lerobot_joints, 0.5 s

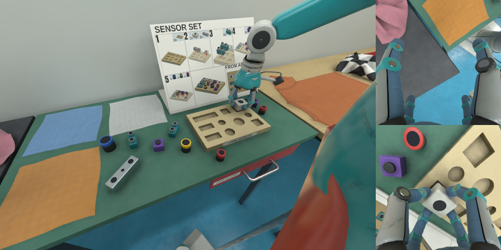R joints 20 79 -53 100 73 -59 -42, 334 -493 825, 1 0 -100, 35 94 1, 37, tips 0 -25 122, 25 0 123, 0 26 123, -20 0 123. L joints 78 59 -73 103 -88 85 -42, 459 234 1051, 0 -1 -100, -21 -98 1, 126, tips 0 73 123, 73 0 123, 0 -73 123, -73 0 123. Torso joints 538. Base. Head -42 44. Camera 137 -55 1136, 53 -48 -70, -67 -74 0
{"right_j1.pos": 20.3, "right_j2.pos": 79.4, "right_j3.pos": -52.8, "right_j4.pos": 100.4, "right_j5.pos": 72.7, "right_j6.pos": -58.8, "right_j7.pos": -42.2, "right_grip.pos": 30, "right_thumb_x.pos": 0.0, "right_thumb_y.pos": -25.1, "right_thumb_z.pos": 122.5, "right_index_x.pos": 24.8, "right_index_y.pos": 0.0, "right_index_z.pos": 123.0, "right_middle_x.pos": 0.0, "right_middle_y.pos": 25.8, "right_middle_z.pos": 122.6, "right_ring_x.pos": -20.1, "right_ring_y.pos": 0.0, "right_ring_z.pos": 122.8, "left_j1.pos": 78.5, "left_j2.pos": 59.1, "left_j3.pos": -73.3, "left_j4.pos": 103.3, "left_j5.pos": -88.0, "left_j6.pos": 85.1, "left_j7.pos": -41.9, "left_grip.pos": 100, "left_thumb_x.pos": 0.0, "left_thumb_y.pos": 72.7, "left_thumb_z.pos": 123.1, "left_index_x.pos": 72.8, "left_index_y.pos": 0.0, "left_index_z.pos": 123.1, "left_middle_x.pos": 0.0, "left_middle_y.pos": -72.8, "left_middle_z.pos": 123.1, "left_ring_x.pos": -72.8, "left_ring_y.pos": 0.0, "left_ring_z.pos": 123.1, "t1.pos": 538.4, "forward.pos": 0.0, "left.pos": 0.0, "turn_left.pos": 0.0, "pan.pos": -42.1, "tilt.pos": 44.0}

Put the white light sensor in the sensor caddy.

{"right_j1.pos": 20.1, "right_j2.pos": 78.9, "right_j3.pos": -53.0, "right_j4.pos": 99.9, "right_j5.pos": 71.7, "right_j6.pos": -58.4, "right_j7.pos": -41.4, "right_grip.pos": 18, "right_thumb_x.pos": 0.0, "right_thumb_y.pos": -18.1, "right_thumb_z.pos": 119.8, "right_index_x.pos": 12.3, "right_index_y.pos": 0.0, "right_index_z.pos": 118.4, "right_middle_x.pos": -3.0, "right_middle_y.pos": 13.8, "right_middle_z.pos": 118.6, "right_ring_x.pos": -9.5, "right_ring_y.pos": 0.0, "right_ring_z.pos": 118.4, "left_j1.pos": 78.5, "left_j2.pos": 59.1, "left_j3.pos": -73.3, "left_j4.pos": 103.3, "left_j5.pos": -88.0, "left_j6.pos": 85.1, "left_j7.pos": -41.9, "left_grip.pos": 100, "left_thumb_x.pos": 0.0, "left_thumb_y.pos": 72.7, "left_thumb_z.pos": 123.1, "left_index_x.pos": 72.8, "left_index_y.pos": 0.0, "left_index_z.pos": 123.1, "left_middle_x.pos": 0.0, "left_middle_y.pos": -72.8, "left_middle_z.pos": 123.1, "left_ring_x.pos": -72.8, "left_ring_y.pos": 0.0, "left_ring_z.pos": 123.1, "t1.pos": 538.4, "forward.pos": -0.2, "left.pos": 0.0, "turn_left.pos": 0.0, "pan.pos": -42.0, "tilt.pos": 44.0}
